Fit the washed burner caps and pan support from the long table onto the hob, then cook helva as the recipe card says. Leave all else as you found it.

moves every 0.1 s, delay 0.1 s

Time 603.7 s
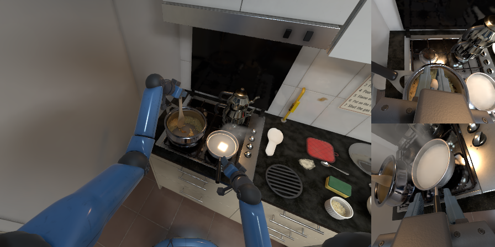C550 R549679341493557582576556467042e554650213 L496637416547568556577500436014e457626309 E500550

L485500485
L491499479
L498500474
L506500471
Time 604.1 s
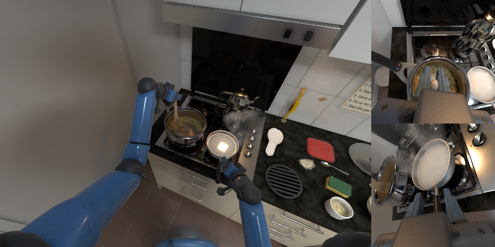C550 R550679341493557582576556467042e554650213 L492638408547568556577500436014e454632303 E500550

L515500471
L522499473
L528499477
L532500482
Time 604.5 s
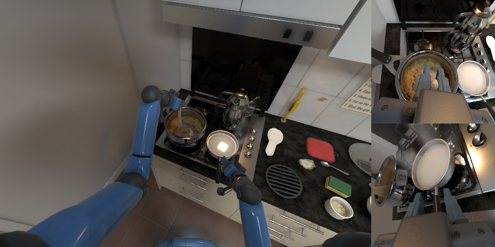C550 R549679341493557582576556467042e554650213 L501637396547568556577500436014e458638296 E500550

L534501489
L534500496
L531499504
L527499512
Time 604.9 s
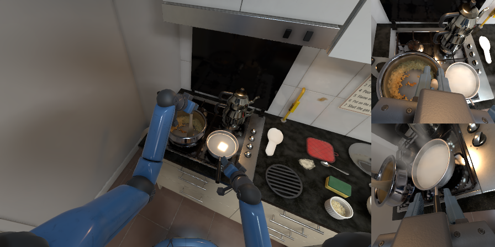C550 R549679341493557582576556467042e554650213 L515638394547568556577500436014e464637295 E500550

L520500520
L513500525
L503499529
L495499532
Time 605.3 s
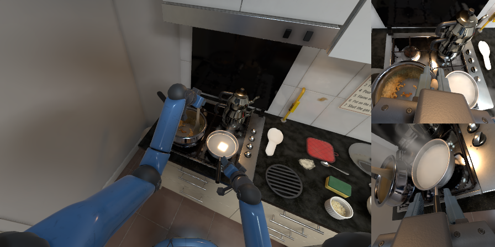C550 R549679341493557582576556467042e554650213 L521638404547568556577500436014e468629303 E500550

L487499533
L480499532
L472499528
L468499523
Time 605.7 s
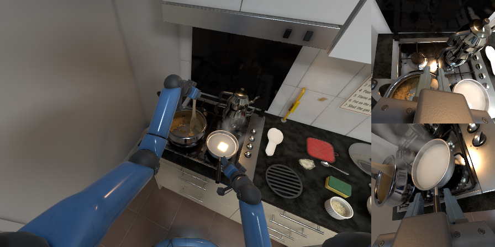C550 R549679341493557582576556467042e554650213 L513638418547568556577500436014e465621312 E500550

L466499517
L464499510
L465500501
L469500494
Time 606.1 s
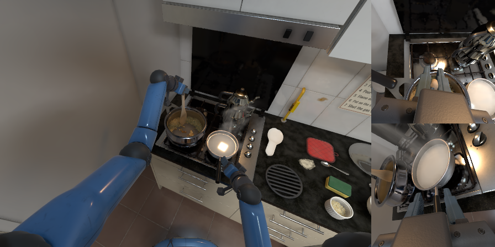C550 R549679341493557582576556467042e554650213 L498637423547568556577500436014e458620314 E500550

L474500486
L480499480
L487499474
L494500472
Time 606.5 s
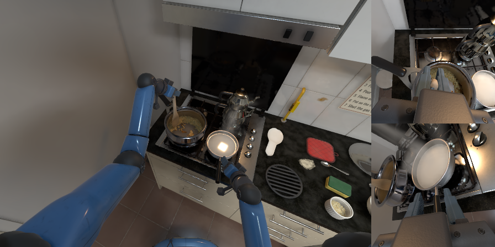C550 R549679341493557582576556467042e554650213 L489637415547568556577500436014e453628308 E500550

L498500482
hold
L501500500
hold
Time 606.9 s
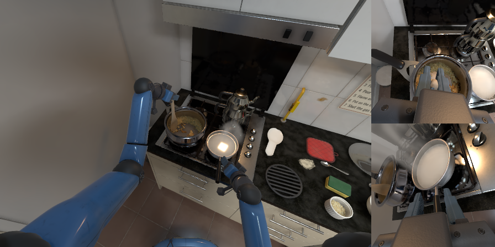C550 R549679341493557582576556467042e554650214 L488637410547568556577500436014e453631305 E500550

hold
hold
hold
hold
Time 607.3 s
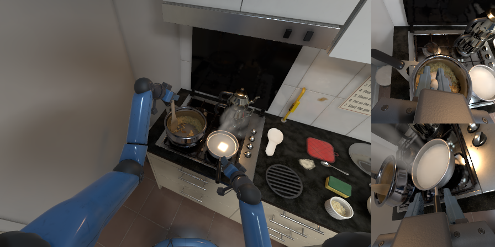C550 R549679341493557582576556467042e554650213 L489638410547568556577500436014e453631305 E500550

hold
hold
hold
hold
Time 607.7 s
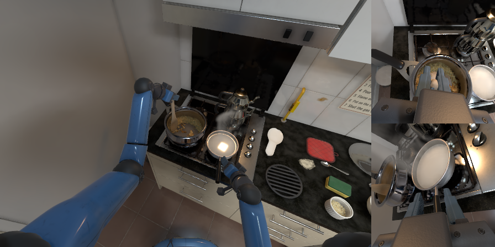C550 R549679341493557582576556467042e554650213 L489638410547568556577500436014e453631305 E500550

hold
hold
hold
hold
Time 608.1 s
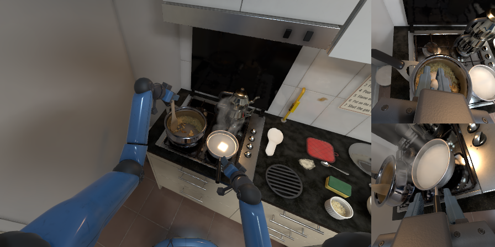C550 R549679341493557582576556467042e554650213 L489638410547568556577500436014e453631305 E500550

hold
hold
hold
L506499485
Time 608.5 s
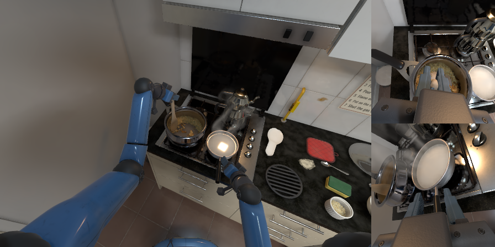C550 R549679341493557582576556467042e554650213 L489638410547568556577500436014e453631305 E500550

L513499471501500499500
L521499467
L526499470
L531500476
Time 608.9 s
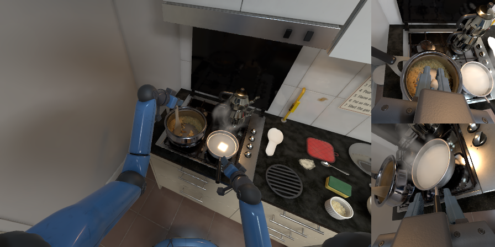C550 R550679341493557582576556467042e554650214 L497637398547567557577500436014e456638296 E500550

L535501483
L536500491
L534500498
L531500505
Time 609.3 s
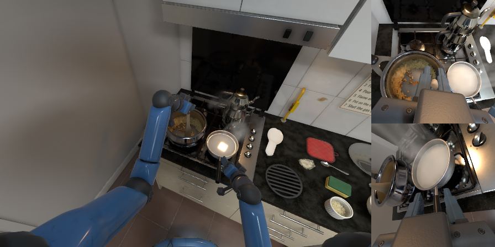C550 R549679341493557582576556467042e554650213 L512638393547567557577500436014e462638294 E500550

L527499512
L519499520
L512499526
L504500530
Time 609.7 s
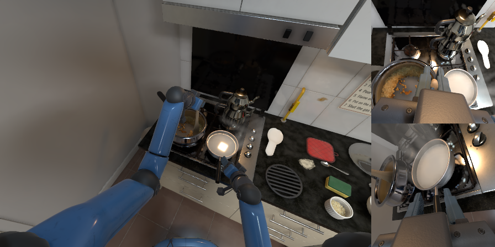C550 R549679341493557582576556467042e554650213 L521638401548567556577500436014e467632300 E500550

L495499532
L486499533
L479499532
L472499528
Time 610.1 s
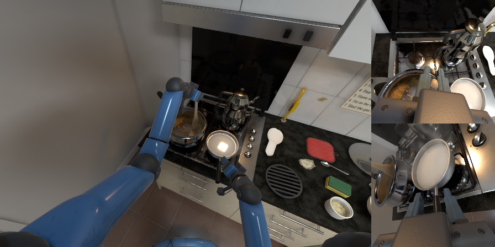C550 R549679341493557582576556467042e554650213 L516638415548567556577500436014e466623309 E500550

L468499522
L466499516
L466500509
L467499500
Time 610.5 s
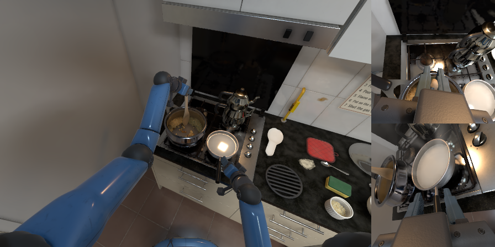C550 R549679341493557582576556467042e554650213 L500638423548567557577500436014e460620314 E500550

L470499492
L477499485
L484500479
L493500475
